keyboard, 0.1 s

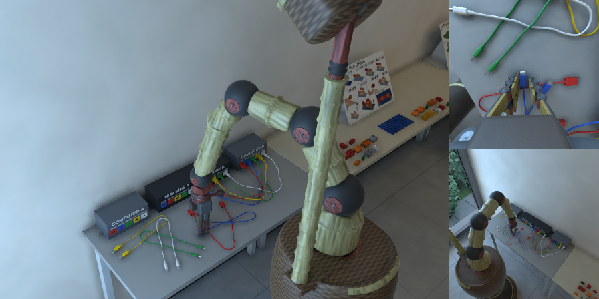R -57 1399 1310, 0 100 0, -45 -1 89, 23. Base. Camera 1423, 2 61 79, 100 -3 0

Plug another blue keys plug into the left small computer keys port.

> d2 f1 w1
